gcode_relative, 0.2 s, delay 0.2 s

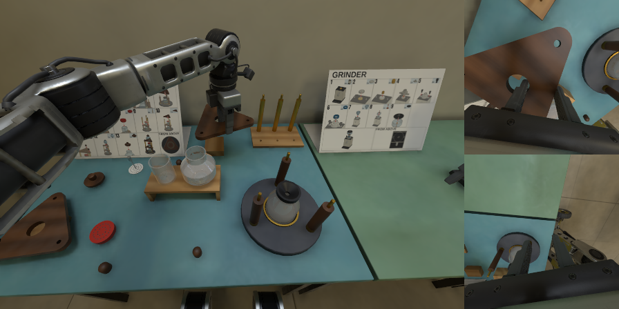R 277 -396 252, -6 16 -98, -93 -37 0, 38. L 553 21 178, 0 0 -100, -91 -42 0, 47. Base. Head 0 46. Camera 121 0 495, 69 0 -72, 0 -100 0

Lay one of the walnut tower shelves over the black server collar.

T2 G91 G1 X-41.6 Y-31.7 Z7.4 A0.0 B0.3 C-4.4 S36.8
